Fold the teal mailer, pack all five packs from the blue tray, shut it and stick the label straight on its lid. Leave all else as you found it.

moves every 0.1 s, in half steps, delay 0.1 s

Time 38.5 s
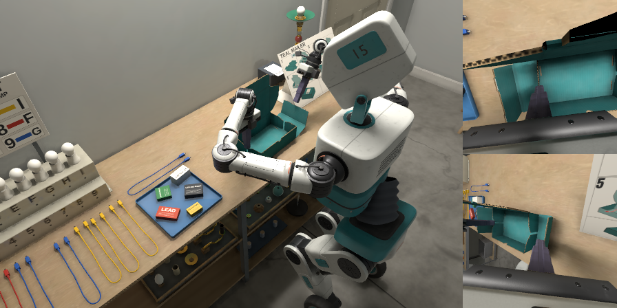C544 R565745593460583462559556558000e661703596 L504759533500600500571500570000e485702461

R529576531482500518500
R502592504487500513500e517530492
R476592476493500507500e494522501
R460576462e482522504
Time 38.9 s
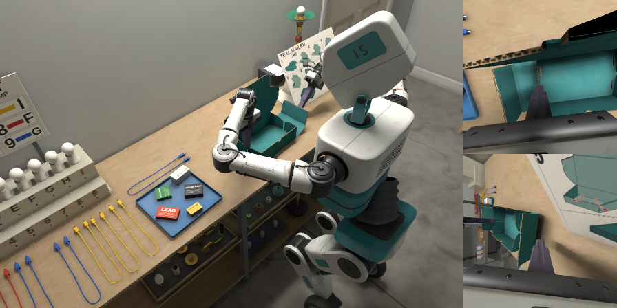C544 R570761597450571451551570550000e669711594 L504759533500600500571500570000e485702461

R462530464500500500500e484512504
R476480476
R476452478506500497500
R469446469509500491500
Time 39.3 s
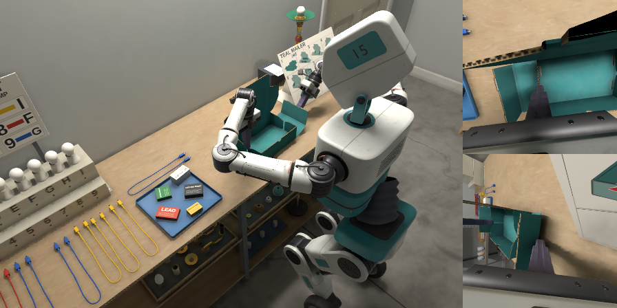C544 R563764591450571451551570550000e666713594 L504759533500600500571500570000e485702461

R462454464511500489500
R462468464511500487500
R464478465513500487500
R465486467513500487500
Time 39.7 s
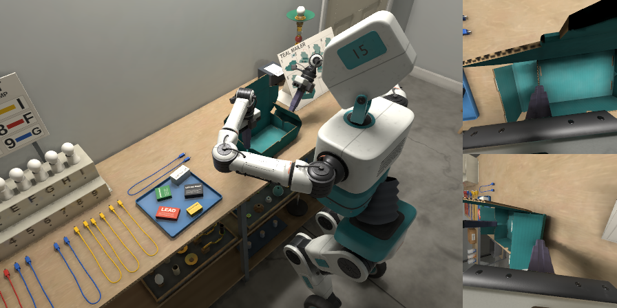C544 R555755583456579457557561555000e659709596 L504759533500600500571500570000e485702461

R469492471513500487500
R476498478513500487500
R483506486515500484500e456476502
R489516489516500482500e452472501
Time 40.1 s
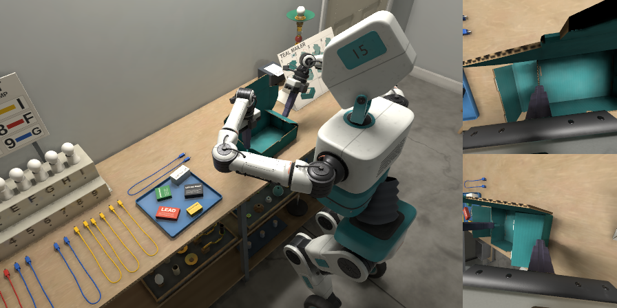C544 R549753578465587466562549561000e649705598 L504759533500600500571500570000e485702461

R491524491520500478500e450478499
R493530495522500476500
R493534495522500476500
R496538496522500476500
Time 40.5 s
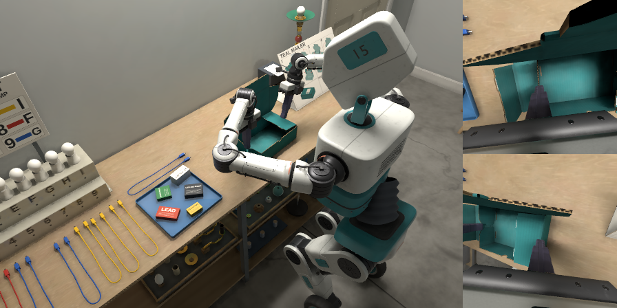C544 R548754576479596480568529567000e638699598 L504759533500600501571500570000e485702461

R498538498516500482500
R500538502509500489500
hold
hold
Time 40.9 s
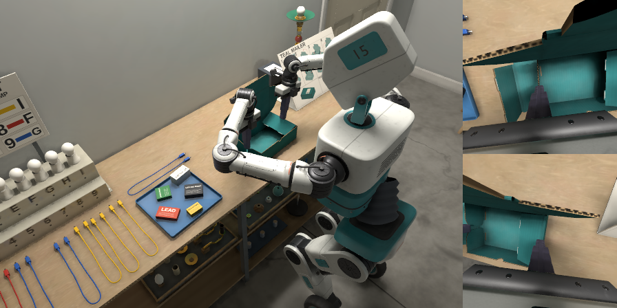C544 R547754576489599490571515569000e628695596 L504759533500600501571500570000e485702461

hold
hold
R504534504502500498500
hold
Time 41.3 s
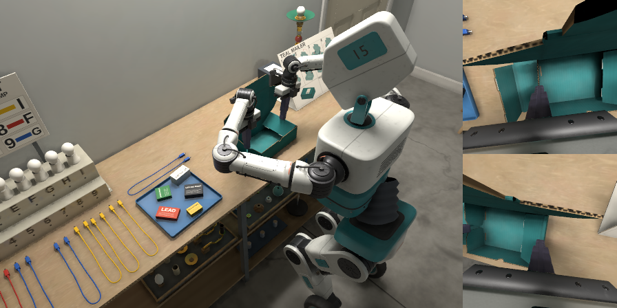C544 R547755575489599490571515569000e628695596 L504759533500600501571500570000e485702461

hold
hold
hold
hold
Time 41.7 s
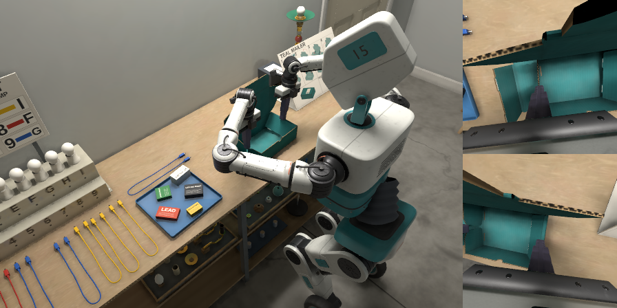C544 R547755576489599491571514569000e628695596 L504759533500600501571500570000e485702461

hold
hold
L513472511502500496500
L526442522507500491500
L540446536517500484500
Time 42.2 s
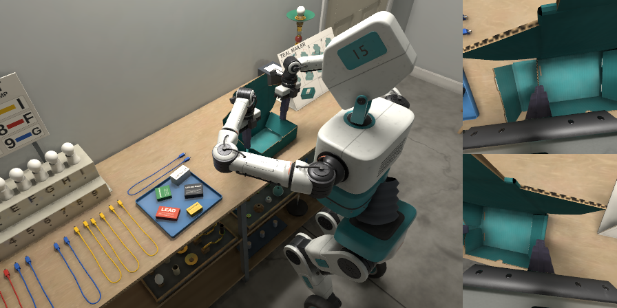C544 R547755576489599491571514569000e628695596 L505757534501600501571499570000e485701461

L549472543522500478500
L553486547524500474500e498512496
L555490549524500474500
L555496549524500476500
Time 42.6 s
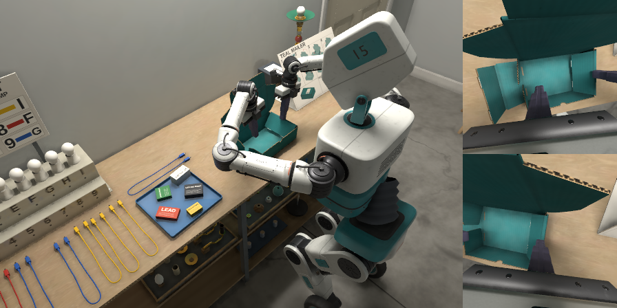C544 R547755576489599491571514569000e628695596 L515748542515598515569478569000e485701462

L555504549526500475500
L551514551526500473500
L549522551526502473500
L549528551526502475500
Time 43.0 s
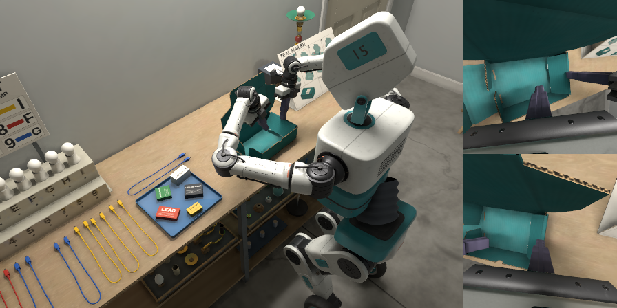C544 R547755576489599491571514569000e628695596 L527748552533589533563454562000e485708461

L547532552524500476500
L543538548524500474500
R502528504498500498500 L536546541524500476500
R502528502489500509500 L525556528515498484500
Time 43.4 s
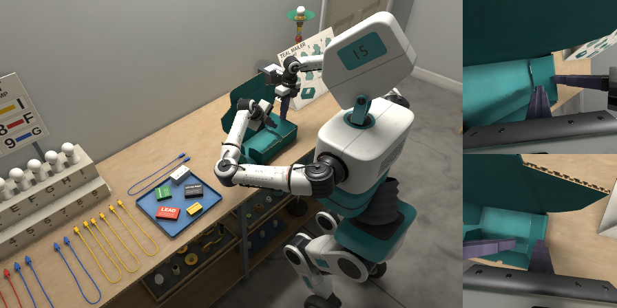C544 R547755576489599491571514569000e628695596 L538755563549574547553432551000e487722460

R502526502478498520500 L516562521
R504526504474498525500 L516552519
R502526502474500523500 L518536518
R500528500480500518500 L518522520
